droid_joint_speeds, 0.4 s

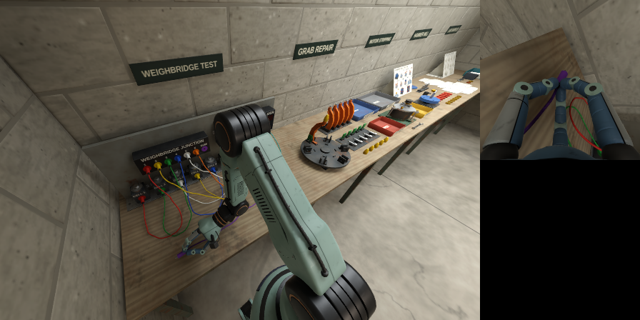R joints 0 46 131 -92 -64 58, 318 229 909, -5 90 -43, 85 26 45, 5, tips 0 -11 146, 8 4 145, -9 7 146. Torso joints 310. Base. Camera 40 167 1567, 62 -38 -69, -52 -85 0

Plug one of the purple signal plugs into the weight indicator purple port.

[0.21, -0.34, 0.18, -0.01, -0.02, 0.18, 1.00, 0.000, 0.000, 0.000, 0.000, 0.000, 0.000, 0.000, 0.000, 0.000, 0.000, 0.000, 0.000, 0.000]
